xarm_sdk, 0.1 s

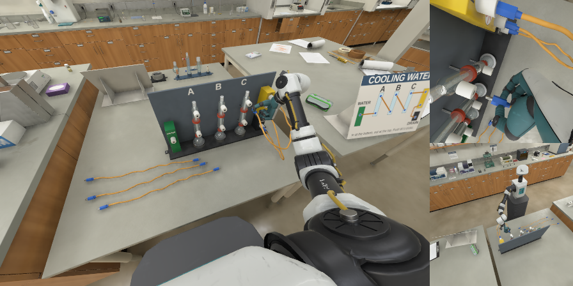R 554 -400 258, 39 79 -47, 0 -51 -86, 3, tips 17 33 107, 18 58 107, 6 45 63, -10 43 56, -22 42 51. Base. Head -19 49. Camera 77 -31 708, 61 -22 -77, -33 -94 0
arm.set_servo_cartesian([554.3, -400.4, 258.2, -118.3, -11.4, -20.3])
arm.set_gripper_position(28)
arm.move_thumb(17.4, 33.0, 107.0)
arm.move_index(18.5, 57.6, 107.1)
arm.move_middle(6.5, 44.6, 63.0)
arm.move_ring(-9.9, 42.6, 55.9)
arm.move_little(-21.9, 42.1, 50.7)
base.move(0.0, 0.0, 0.0)
head.move(-19.3, 48.6)

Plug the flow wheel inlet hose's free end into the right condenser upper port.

arm.set_servo_cartesian([565.6, -400.8, 262.1, -118.3, -10.3, -21.3])
arm.set_gripper_position(0)
arm.move_thumb(18.1, 43.4, 101.2)
arm.move_index(20.0, 48.4, 102.7)
arm.move_middle(6.5, 44.6, 62.9)
arm.move_ring(-10.1, 42.9, 55.8)
arm.move_little(-21.2, 41.3, 51.1)
base.move(0.0, 0.1, 0.0)
